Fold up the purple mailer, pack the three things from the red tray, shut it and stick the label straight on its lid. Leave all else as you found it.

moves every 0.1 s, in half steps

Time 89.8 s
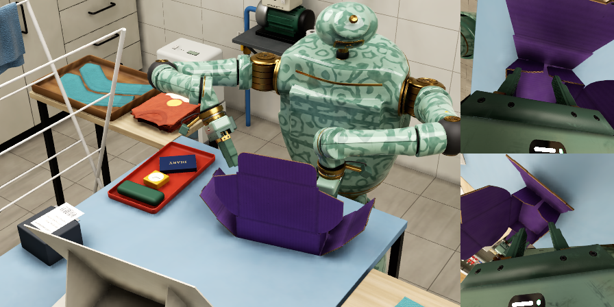C533 R494764640541579454471559575045e443739728 L557783612502600507461507408063e628728614

R398496501458442517500
R396498501458442517500
R401510502459446513500
R412532503462454508500
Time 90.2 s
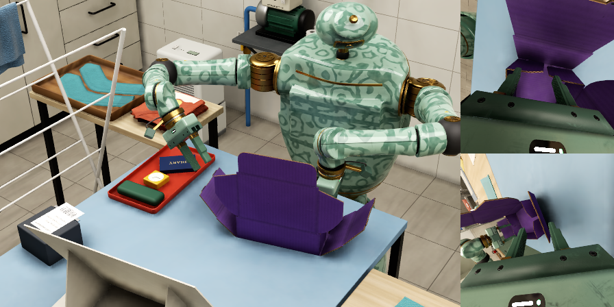C533 R475764641551570450444571542045e442743739 L557783612502600507461507408063e628728614

R434560504470468497500
R459584505481484488500
R480578505489496486500
R493542502496500493500
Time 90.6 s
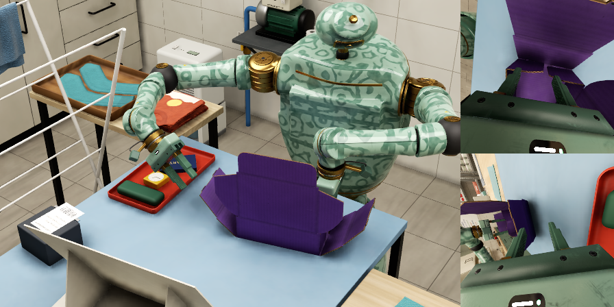C533 R465779643562559448443579522045e442749743 L557783612502600507461507408063e628728614

R499510498499500498500
hold
hold
R531524486498500493500
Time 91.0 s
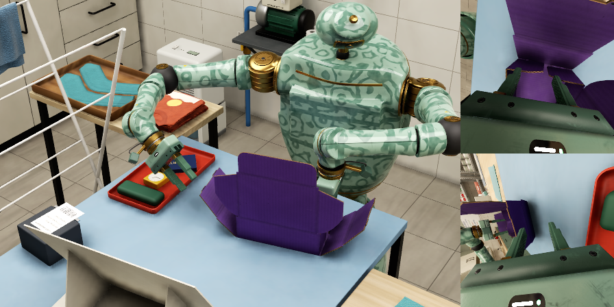C533 R465780642563557447444580521045e442749743 L557783612502600507461507408063e627728614

R562544474496500486500
R580540467496500486500e502520480
R582516468497500489500e502512473
R573488471
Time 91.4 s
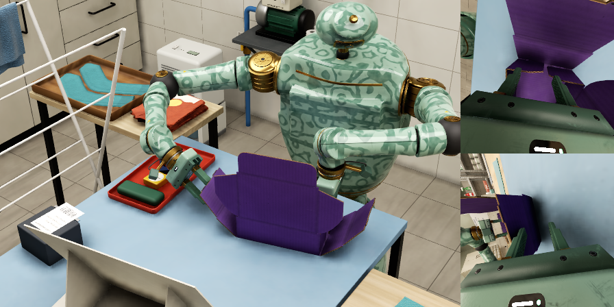C533 R481786636568550446452586519045e443753738 L557783612502600507461507408063e628728614

R564472475
R559468476
R561476476
R562484474
